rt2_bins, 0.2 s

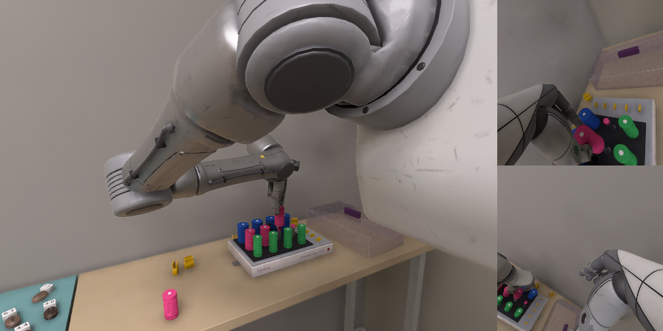R 485 -180 530, 0 0 -100, 100 0 0, 104, tips 9 -10 133, 25 112 135, 7 113 135, -11 113 131. L 591 -55 151, 0 0 -100, -71 70 0, 15, tips 15 -28 134, 16 -70 135, 7 -49 68, -11 -46 61. Base. Camera -109 379 466, 88 -42 -21, -43 -90 -2

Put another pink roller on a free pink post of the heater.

0 128 128 128 128 128 128 0 128 128 128 128 128 128 128 128 128 128 128 128 128 128 126 128 128 128 254 128 128 128 128 128 128 128 128 128 128 128 128 128 128 128
